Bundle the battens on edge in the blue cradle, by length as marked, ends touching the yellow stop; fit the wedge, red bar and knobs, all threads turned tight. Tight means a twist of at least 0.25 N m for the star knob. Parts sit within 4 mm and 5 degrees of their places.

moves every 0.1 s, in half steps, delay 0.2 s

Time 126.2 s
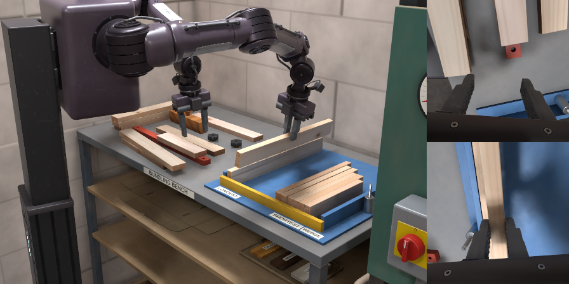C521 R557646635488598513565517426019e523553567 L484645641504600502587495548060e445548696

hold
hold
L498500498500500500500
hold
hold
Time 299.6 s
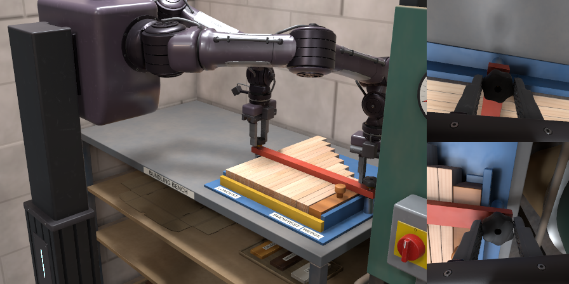C521 R601652563500600500566500425040e548557516 L534652639500600500583500556039e466550651

R492498501500614500500 L492498497498606500500e505510492
R492498501500614500500 L492498497498608500500e505508492
R492498501500616500500 L492498497498608500500e505510492
R492498501500616500500e503506512 L492498497498606500500e505508492
R492498501500614500500e500504514 L492498497498608500500e503508494
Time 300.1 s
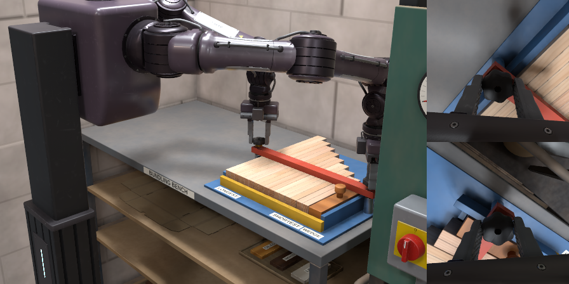C521 R601652563500600500463500407040e548560516 L534652639500600500591500458039e466550651

R492498501500614500500e502504514 L492498497498608500500e503506494
R494498503500614500500e502504514 L492498497498606500500e505506492
R494498503500614500500 L492498497498606500500e505506491
R494498503500614500500e503502512 L492498497498608500500e505504494
R494498503500614500500 L492498499500608500500e505506491
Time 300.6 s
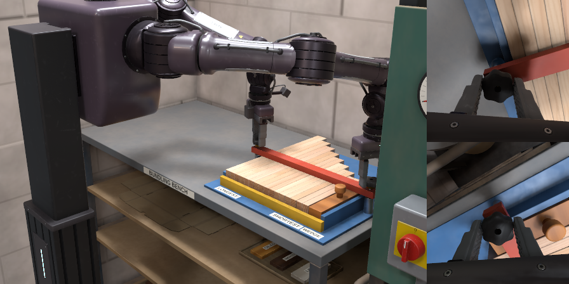C521 R601652563500600500400500491040e548561516 L534652639500600501511501401039e466550651

R494498503500614500500 L492498499500608502500e505506494
R494498503500616500500e503504512 L492498499498608502500e505510494
R494498501500614500500 L492498499500606502500e505508494
R496498502500614500500e503500512 L492498499500606500500e505502491
R496498502500616500500 L492498499500608502500e506490487
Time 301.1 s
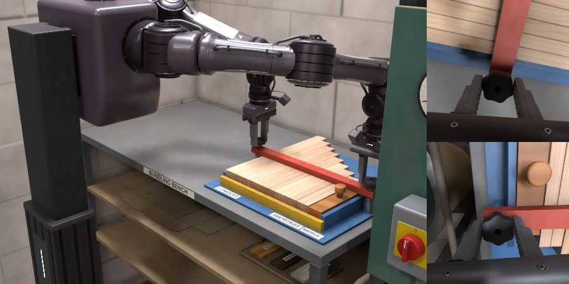C521 R601652563500600500447500585040e547561515 L534652638500600501420501440039e466550651

R496498502500606500500 L492498499500600502500
R496498502500564500500 L492498499500560502500
R496498502500522500500 L492498499500520500500
hold
hold
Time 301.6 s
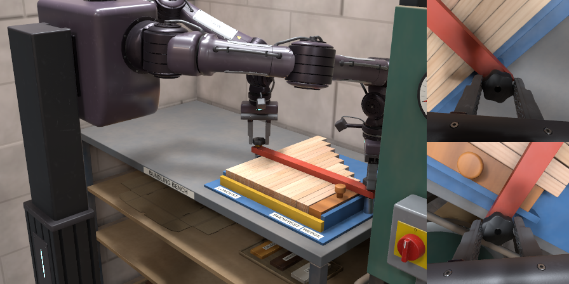C521 R601652563500600500527500596040e547562515 L534652638500600500401500515039e466547650

R496498502500500500500 L496498500500500500500
hold
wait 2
R496498502500500500510 L496498500500500500511
hold
hold
